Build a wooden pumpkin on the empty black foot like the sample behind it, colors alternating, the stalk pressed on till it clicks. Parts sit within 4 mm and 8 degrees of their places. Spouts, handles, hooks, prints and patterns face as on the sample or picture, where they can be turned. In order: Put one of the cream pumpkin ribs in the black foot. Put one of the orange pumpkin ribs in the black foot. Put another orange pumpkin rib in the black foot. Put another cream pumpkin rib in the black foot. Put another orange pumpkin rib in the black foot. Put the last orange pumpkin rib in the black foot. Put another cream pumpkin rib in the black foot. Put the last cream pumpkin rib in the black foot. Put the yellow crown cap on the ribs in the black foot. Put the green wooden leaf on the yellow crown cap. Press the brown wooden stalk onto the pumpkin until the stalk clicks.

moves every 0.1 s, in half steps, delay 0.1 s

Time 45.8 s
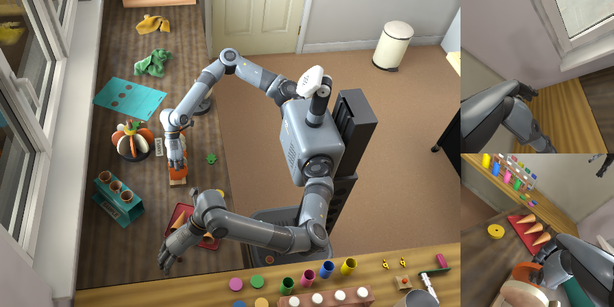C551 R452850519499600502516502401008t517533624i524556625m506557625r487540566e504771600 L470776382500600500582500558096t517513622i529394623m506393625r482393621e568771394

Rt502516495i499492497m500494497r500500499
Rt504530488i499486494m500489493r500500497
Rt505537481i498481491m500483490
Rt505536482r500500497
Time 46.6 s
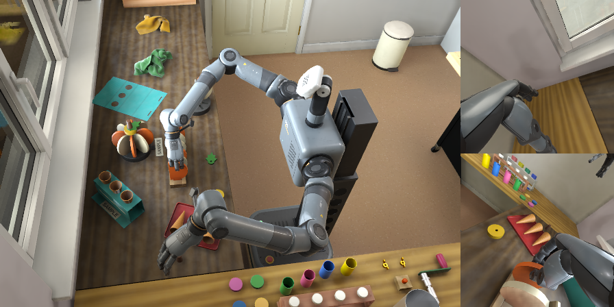C551 R452850519499600502516502401004t516536623i524556625m506556624r487540561e504771600 L470776382500600500582500558096t517513622i529394623m506393625r482393621e568771394

Rr500501497
hold
hold
R501492502r500501499
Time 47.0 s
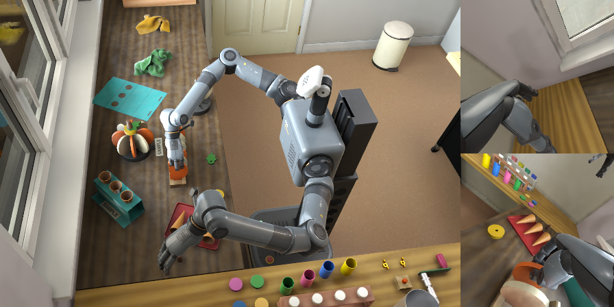C551 R453850519499600502516502401004t516535623i524556625m506556624r487541558e504771600 L470776382500600500582500558096t517513622i529394623m506393625r482393621e568771394

R501482502
R500464500
R500444500e509474504
R503420501e515462505
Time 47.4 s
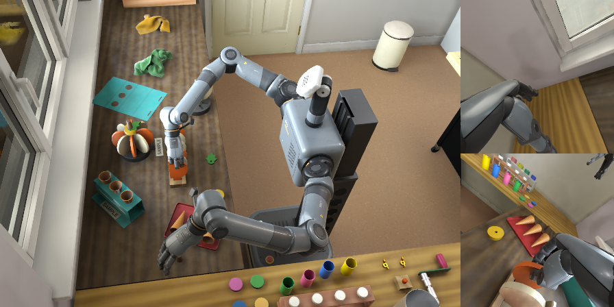C551 R452844519499600502516502401004t516536623i524556625m506556624r487542557e506768601 L470776382500600500582500558096t517513622i529394623m506393625r482393621e568771394

R503402501e518462506
R503392501e517466504
R501390502e515466502
R503398512e519468507
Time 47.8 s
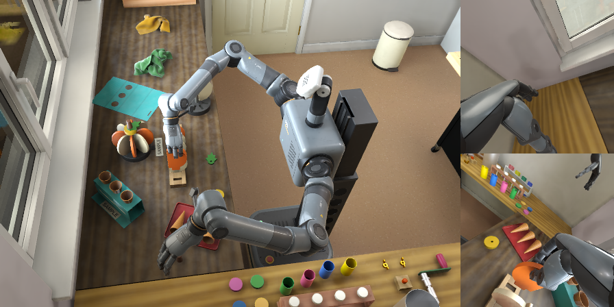C551 R453823519499600502516502401004t516536623i524556625m506556624r487542557e509760602 L470776382500600500582500558096t517513622i529394623m506393625r482393621e568771394

R508414528500502500500e523474519
R514444557500504500500e534486540
R521472586500506500500e549494559
R524488603500508500500
